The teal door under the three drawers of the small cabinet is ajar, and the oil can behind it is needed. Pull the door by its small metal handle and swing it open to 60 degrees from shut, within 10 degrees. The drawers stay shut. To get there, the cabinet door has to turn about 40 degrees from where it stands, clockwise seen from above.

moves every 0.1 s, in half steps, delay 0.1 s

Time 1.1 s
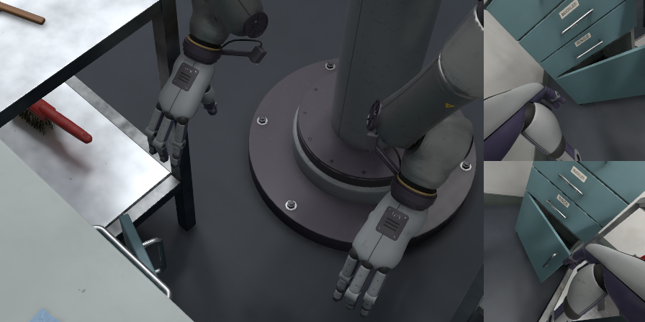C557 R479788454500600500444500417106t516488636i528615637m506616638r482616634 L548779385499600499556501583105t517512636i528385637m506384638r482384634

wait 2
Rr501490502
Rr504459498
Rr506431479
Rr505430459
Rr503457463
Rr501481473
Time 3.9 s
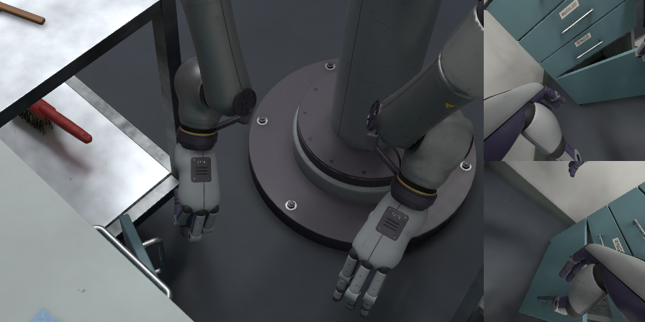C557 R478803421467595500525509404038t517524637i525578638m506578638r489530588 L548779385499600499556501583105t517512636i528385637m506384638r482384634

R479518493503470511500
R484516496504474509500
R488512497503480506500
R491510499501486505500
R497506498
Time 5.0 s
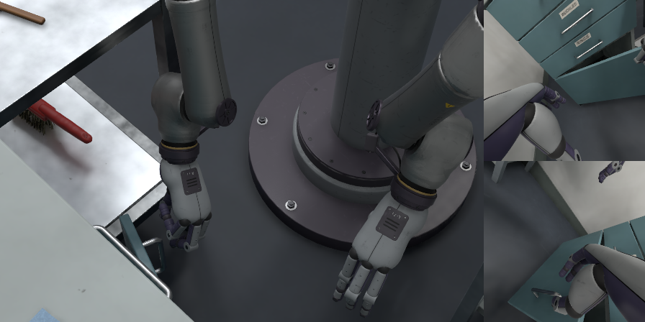C557 R472808418459591493550516415037t517524637i525578638m505578638r489530588 L548779385499600499556501583105t517512636i528385637m505384638r482384634

R486524496t500505500i500495500m500495500r500501500
R481530494t500502500i500498500m500499500
R481530494t500504499i500497499m500497499r500500498
R482526495t500503500i500496500m500496500r500500501
R486518496t500503500i500495500
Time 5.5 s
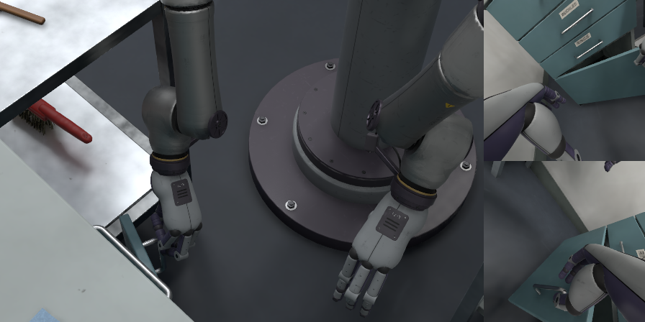C557 R468815417459591493550516415026t517531636i524573637m505574637r489531587 L548779385499600499556501583105t517512636i528385637m505384638r482384634

R490512497t500502501m500497501
Rt500503500i500496500m500496500
R498502499t500504500i500495500m500495500
Rt500504500m500495500
R500500500500498500500t500504500i500495500m500495500
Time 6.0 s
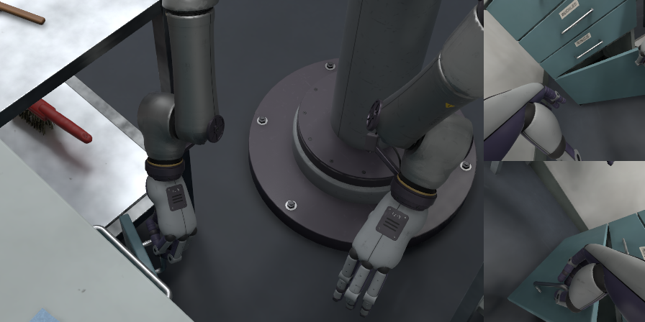C557 R466817416459591493550516415015t517535637i524566638m505567638r489531589 L548779385499600499556501583105t517512636i528385637m505384638r482384634

Rt499504500i500495500m500495500
Rt499504500i500495500m500495500
R500500500t500504500i500499500m500495500
Rt500499500m500495500
Rt501504499i500497499m500499499r500500499
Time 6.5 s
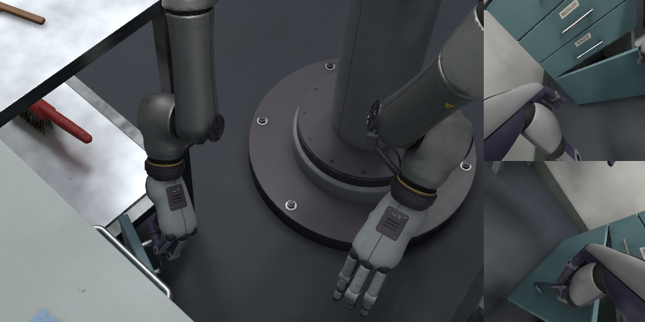C557 R466817416459591493551516415005t516539637i523562638m505559638r489531589 L548779385499600499556501583105t517512636i528385637m505384638r482384634

Rt501510497i499493498m500498498r500499496
Rt501513496i499492498m500497497r500498495
R505500503r500499495
R513500505m500496498r500499495
R526500508r500499495
R537500512r500499495
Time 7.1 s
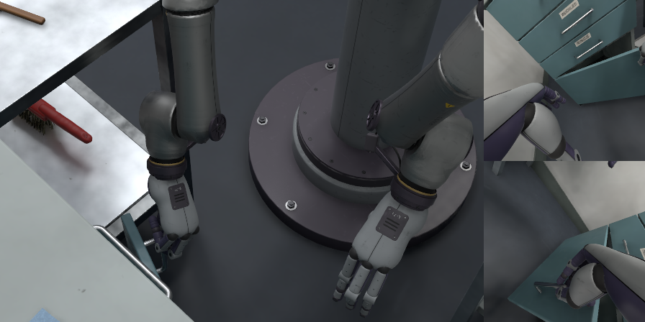C557 R467817417459591493551516415003t516540637i523561638m506559637r489529583 L548779385499600499556501583105t517512636i528385637m506384638r482384634

R551500515500502500500t501513496i499493497r500499495
R563500518t501514495i499492497m500496498r500499495
R575500518t501516495i499491497m500495498r500499495
R583500516r500500495
R585500512500502500500r500500496
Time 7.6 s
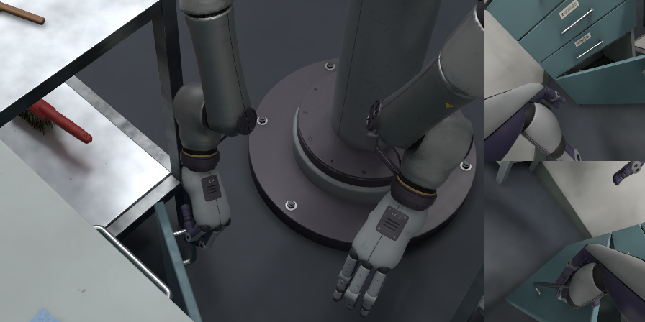C557 R482817422459591493550516415002t517540637i523560638m506557637r489528575 L548779385499600499556501583105t517512636i528385637m505384638r482384634

R589500510t501517494r500500497
R589500505
R590500501
R587500497500502500500
R590500492t499516494i499491496m500497498
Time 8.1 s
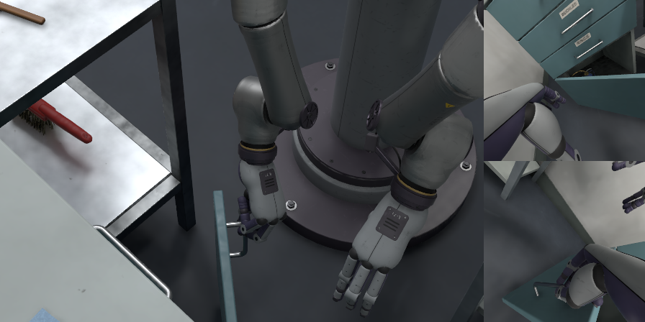C557 R506817425459591494549516414002t518540637i523560638m506557637r489528571 L548779385499600499556501583105t517512636i528385637m505384638r482384634

R585500489
R579500488
R569500484
R556500483
R542500487t497515495
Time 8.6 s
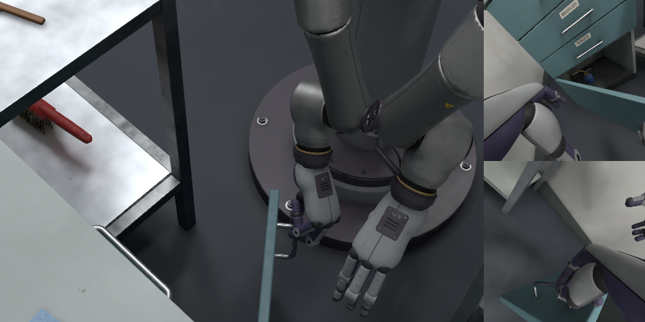C557 R529817423458591494548517414001t518541636i523560638m506557636r489528571 L548779385499600499556501583105t517512636i528385637m506384638r482384634

R530500487
R517500491
hold
hold
Rt496514495m500498499
R499498495t498507498i500496499m500499500
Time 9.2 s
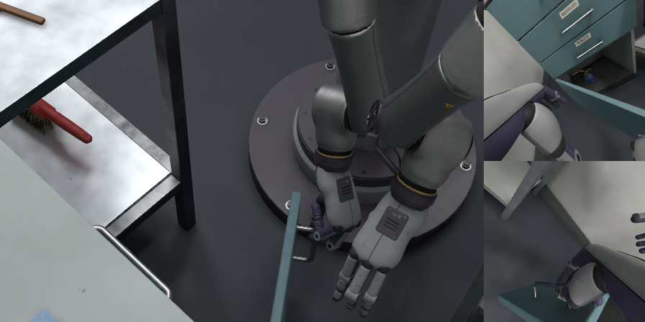C557 R535817422459591494548517414001t518541637i523560638m506557637r489528571 L548779385499600499556501583105t517512636i528385637m505384638r482384634

Rt500499500i500501500m500501500
R499498495499502502500
Rt500499500i500502500m500502500
R499498497500500500500t499499500i500502500m500502500
R501498498t499498500i500504500m500504500
R507490500t498491499i501510500m500511500r500501508
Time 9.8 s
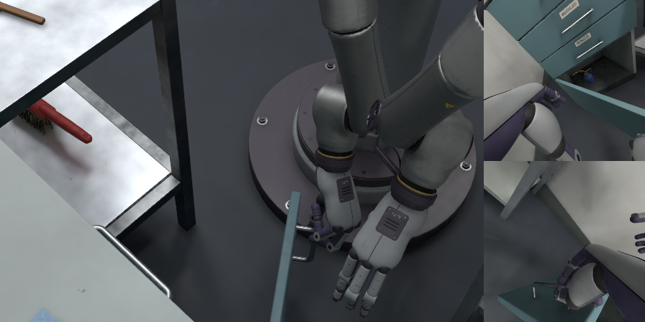C557 R535817421458591495547517414007t519537637i523563638m506559637r489528571 L548779385499600499556501583105t517512636i528385637m506384638r482384634

R515478502t498497499i500502500m500505500r500501510
R524462507t498493499i501505500m500508501r500501510
R535446511t499498500r500502509
R544432512t499493501i501509500m500510501r500502507
R548426513t500489501i501513500m500513500r500502506
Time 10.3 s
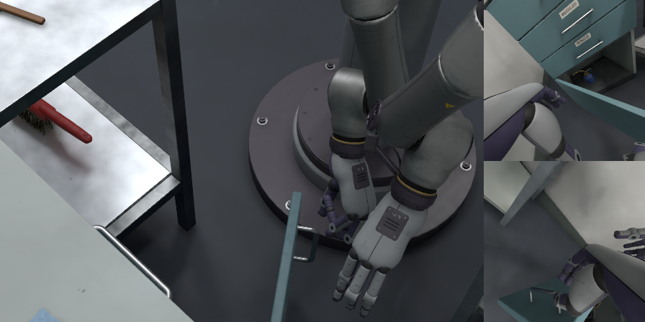C557 R542807423458591494548516414024t517530636i524570638m505570638r489529583 L548779385499600499556501583105t517512636i528385637m506384638r482384634

R546428512t500485500i502516500m500516500
R538440510t500482500i502517500m500517500
R526456508t500481500i502517500m500518500r500500501
R518472505t500487500i501513500m500514500
R510486503m500508500
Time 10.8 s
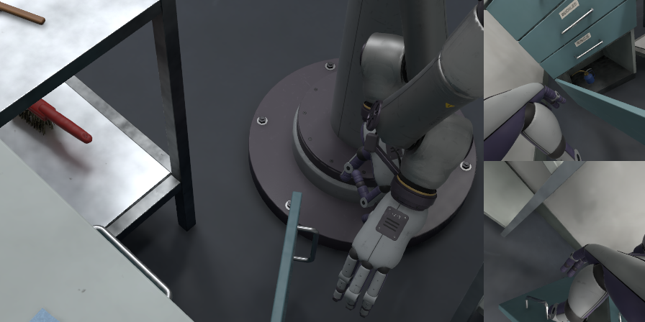C557 R551790425458591494547516414071t517507637i526594638m505595638r489531588 L548779385499600499556501583105t517512636i528385637m506384638r482384634

hold
hold
hold
hold
hold
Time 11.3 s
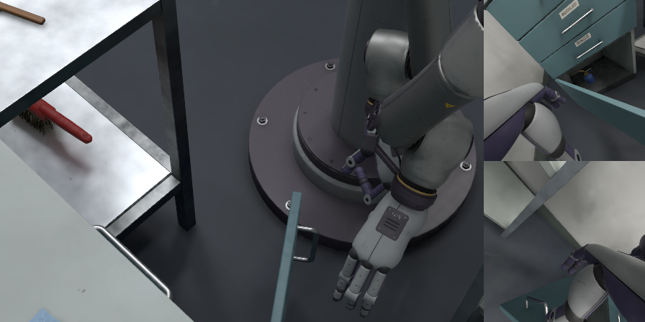C557 R552789425458591494547517414080t517503637i527599638m505600638r489531588 L548779385499600499556501583105t517512636i528385637m505384638r482384634

hold
hold
hold
hold
hold
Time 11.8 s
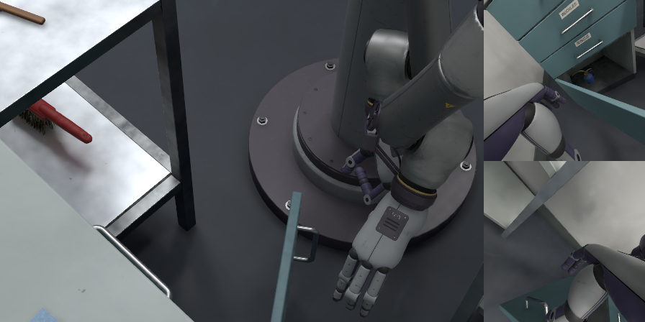C557 R552789425458591495547517414080t517503637i527599638m505600638r489531588 L548779385499600499556501583105t517512636i528385637m505384638r482384634

done
